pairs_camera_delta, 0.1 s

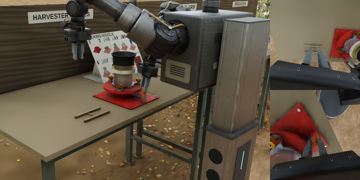R 42 -6 1526, -20 95 23, 50 30 -81, 20. L -252 -149 1373, -4 94 33, 76 -18 62, 20. Base. Camera 565, 3 -95 -33

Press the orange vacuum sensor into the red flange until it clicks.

R: position x=-2 y=+13 z=+4 rotation rx=-0.1 ry=+0.0 rz=-0.1 grip=-20 | L: position x=-3 y=+1 z=+2 rotation rx=-0.1 ry=+0.0 rz=-0.2 | base forward=+0 left=+0 turn_left=+0.0
